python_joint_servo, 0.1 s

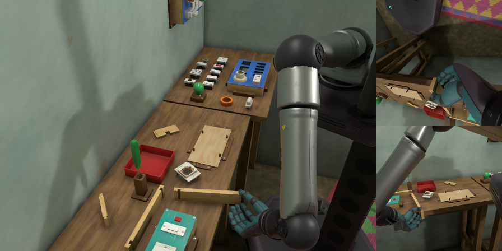R joints -88 76 28 67 -63 89 -23, 120 459 24, 92 -38 -10, -9 4 -99, 32, tips 17 22 124, 20 70 126, 4 69 125, -12 62 121, -28 66 109. Torso joints 703. Camera -138 954 682, 54 -60 -60, -75 -66 -2
arm.servo_j([-1.532, 1.334, 0.487, 1.169, -1.108, 1.549, -0.393])
arm.gripper.move(0.032)
arm.move_thumb(0.017, 0.022, 0.124)
arm.move_index(0.020, 0.070, 0.126)
arm.move_middle(0.004, 0.069, 0.125)
arm.move_ring(-0.012, 0.062, 0.121)
arm.move_little(-0.028, 0.066, 0.109)
torso.move(0.703)

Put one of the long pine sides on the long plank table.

arm.servo_j([-1.531, 1.338, 0.488, 1.168, -1.108, 1.545, -0.396])
arm.gripper.move(0.018)
arm.move_thumb(0.016, 0.042, 0.119)
arm.move_index(0.020, 0.054, 0.122)
arm.move_middle(0.004, 0.065, 0.124)
arm.move_ring(-0.012, 0.061, 0.121)
